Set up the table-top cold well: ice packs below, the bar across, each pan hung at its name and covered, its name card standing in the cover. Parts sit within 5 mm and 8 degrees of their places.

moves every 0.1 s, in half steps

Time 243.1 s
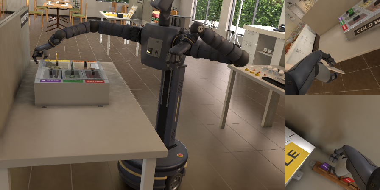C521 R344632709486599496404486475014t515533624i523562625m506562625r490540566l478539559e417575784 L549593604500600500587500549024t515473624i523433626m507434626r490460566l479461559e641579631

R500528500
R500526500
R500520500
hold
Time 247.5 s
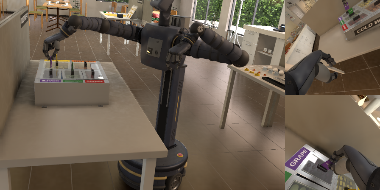C521 R390598618492600498404491475000t515539624i523554625m506553625r490543556l478541551e444562701 L549593604500600500587500549024t515473624i523433626m507434626r490460566l479461559e641579631

R500506500505498504500
R500514500507496508500
R500520500
R500520500
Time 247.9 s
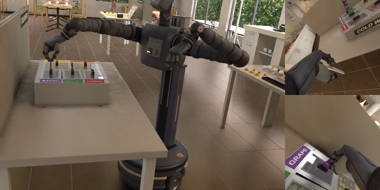C521 R390601617488599500404489473000t515539624i523554625m506553625r490543556l478541551e444564701 L549593604500600500587500549024t515473624i523433626m507434626r490460566l479461559e641579631

R500520500
R500518500
R500514500
R500508500
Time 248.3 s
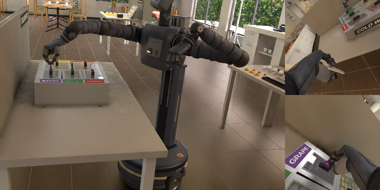C521 R390605617488599500404489473000t515539624i523554625m506553626r490543556l478541551e443565702 L549593604500600500587500549024t515473624i523433626m507434626r490460566l479461559e641579631

R500504500
hold
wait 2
Rt500507498i499497499m500496498
R501498502t501500500i500499500m500499500
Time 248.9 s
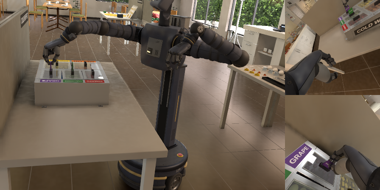C521 R390605617488599500404489473000t515539624i523554625m507553626r490543556l478541551e443566702 L549593604500600500587500549024t515473624i523433626m507434626r490460566l479461559e641579631

R501496502t500499500i500502500m500502500
Rt500498500i500503500m500503500
Rt500497500i500504500m500504500
R500494500t500494500i500505500m500507500r500499502l500499501
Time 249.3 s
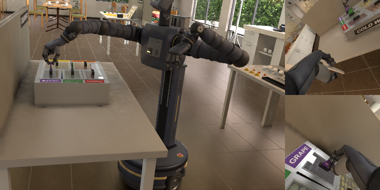C521 R390605618488599500404489473007t515536624i523558625m507557626r490543556l478541551e443565702 L549593604500600500587500549024t515473624i523433626m507434626r490460566l479461559e641579631

R500476500t500496500r501496503l501498505
R498456505i500503500r500499505
R486444533t500499500r500499503
R467448565501500497500r500501505l500500502e445460566
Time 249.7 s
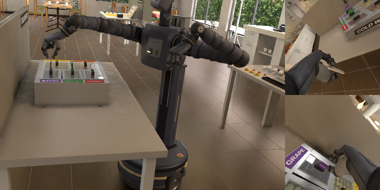C521 R388595622488599500404489473014t515532624i523562625m507562626r490541561l479539556e441562704 L549593604500600500587500549024t515473624i523433626m507434626r490460566l479461559e641579631

R450474597500500496500l500500502e421468602
R441504618500500496500r500501503e413488622
R439522626500500496500r500500502l500500502e422504629
R440526625500502496500e439510624
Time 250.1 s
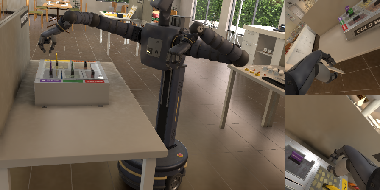C521 R376596647491600500404491473015t515532624i523562625m507562626r490541565l478539558e425558729 L549593604500600500587500549024t515473624i523433626m507434626r490460566l479461559e641579631

R441530623502502495500l501500502e454514618
R441532623502500495500r500499501e465518612
R441534623500500496500e473522610
R441536623500500496500e483524607
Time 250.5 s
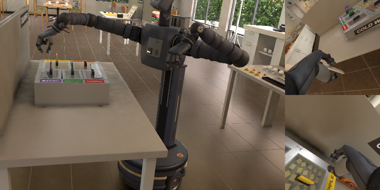C521 R363603673494600500404494474015t515532624i523562625m507562626r490540566l479539559e417562754 L549593604500600500587500549024t515473624i523433626m507434626r490460566l479461559e641579631

R442536620500500496500e490522596
R442538620500500496500
R442540620500500496500
R442542620500500496500
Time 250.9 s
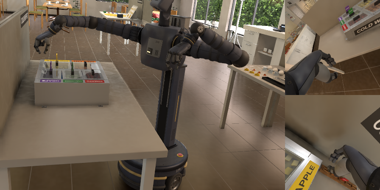C521 R351612699497600500404497474015t515532624i523562625m507562626r490540566l479539560e416567774 L549593604500600500587500549024t515473624i523433626m507434626r490460566l479461559e641580631

R443548617500502496500
R446550611e513518561
R455556593501500497500
R466554571
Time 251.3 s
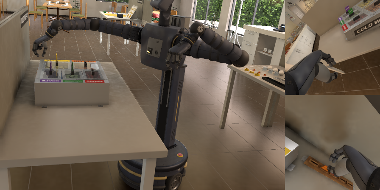C521 R341623721500600500403500474015t515532624i523562625m507562626r490540566l479539560e418572787 L549593604500600500587500549024t515473624i523433626m507434626r490460566l479461559e641579631

R482550539
R493538513
R500520500
hold
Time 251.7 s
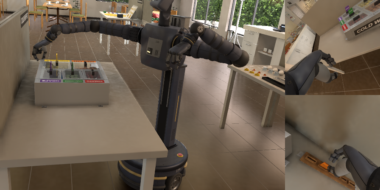C521 R339629725500600500403500474015t515532624i523562625m507562626r490540566l479539560e419575789 L549593604500600500587500549024t515473624i523433626m507434626r490460566l479461559e641579631

R500500500
R500500500
hold
R501506497
R501514497
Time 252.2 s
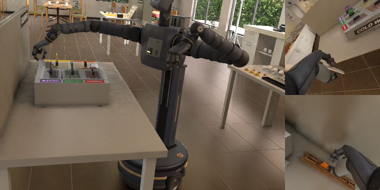C521 R339630724500600500403500474015t515532624i523562625m507562626r490540566l479539560e419576789 L549593604500600500587500549024t515473624i523433626m507434626r490460566l479461559e641579631

R500524500
R500530500
R500528500
R500520500
